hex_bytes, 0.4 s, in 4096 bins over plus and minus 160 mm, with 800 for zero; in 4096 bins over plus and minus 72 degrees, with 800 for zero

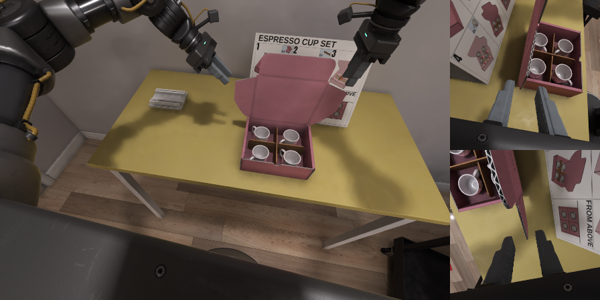R 341 310 459, -4 100 1, 17 0 98, 28. L 3 345 518, 69 71 -12, -17 0 -98, 29. Base. Camera 584, 0 82 57, 100 0 0

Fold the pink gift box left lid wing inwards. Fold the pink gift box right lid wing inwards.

7EF8068EC800800800BE08018058EF800800800BD9800800800
